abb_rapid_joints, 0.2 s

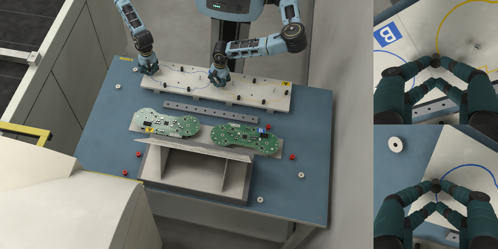R joints 84 83 -103 124 79 -75 -72, 365 -325 60, 0 0 -100, -43 90 0, 9, tips 18 -12 130, 19 13 131, -19 6 128, -19 -6 128. L joints 97 18 -114 111 88 -67 -23, 364 17 61, 0 0 -100, 41 91 0, 9, tips 18 12 130, 19 -13 131, -19 -5 127, -19 6 127. Torso joints 739. Base. Camera 1445 155 1526, -49 -14 -86, -23 97 -3
T_ROB_R: MoveAbsJ [84.0,82.7,-102.8,124.3,78.6,-74.9,-72.3], vmax, fine, tool0;
T_ROB_R: g_MoveTo 9.1;
T_ROB_R: Set_thumb [18.3,-12.2,130.3];
T_ROB_R: Set_index [18.6,13.1,130.6];
T_ROB_R: Set_middle [-18.6,5.7,128.1];
T_ROB_R: Set_ring [-18.6,-5.8,128.1];
T_ROB_L: MoveAbsJ [97.0,18.5,-114.1,110.7,88.4,-67.2,-23.1], vmax, fine, tool0;
T_ROB_L: g_MoveTo 8.7;
T_ROB_L: Set_thumb [18.1,12.1,129.9];
T_ROB_L: Set_index [18.6,-12.9,130.5];
T_ROB_L: Set_middle [-18.6,-5.1,127.3];
T_ROB_L: Set_ring [-18.6,5.6,127.2];
Set_torso [738.8];
Set_base [0.0,0.0,0.0];

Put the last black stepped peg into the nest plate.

T_ROB_R: MoveAbsJ [83.2,82.4,-103.3,123.9,77.9,-74.0,-72.2], vmax, fine, tool0;
T_ROB_R: g_MoveTo 11.1;
T_ROB_R: Set_thumb [18.3,-14.2,130.3];
T_ROB_R: Set_index [18.6,15.2,130.6];
T_ROB_R: Set_middle [-18.6,7.8,128.2];
T_ROB_R: Set_ring [-18.6,-7.8,128.2];
T_ROB_L: MoveAbsJ [96.4,18.2,-114.6,110.2,87.7,-66.7,-23.0], vmax, fine, tool0;
T_ROB_L: g_MoveTo 10.3;
T_ROB_L: Set_thumb [18.1,14.1,130.0];
T_ROB_L: Set_index [18.6,-14.9,130.5];
T_ROB_L: Set_middle [-18.6,-7.2,127.4];
T_ROB_L: Set_ring [-18.6,7.7,127.3];
Set_base [-0.1,0.0,0.0];
